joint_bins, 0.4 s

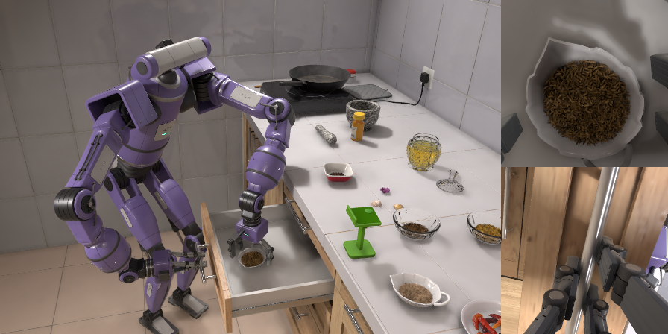R joints 55 69 -101 92 -118 -64 -104, 421 -177 685, 60 80 -5, 3 4 100, 12. L joints 114 32 -115 87 -92 50 1, 540 -28 670, 1 3 -100, -99 -16 -1, 126. Torso joints 388. Camera 1377 -1046 1751, -56 68 -47, 77 64 0

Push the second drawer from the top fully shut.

128 128 128 128 128 128 128 1 149 144 137 152 139 143 130 252 128
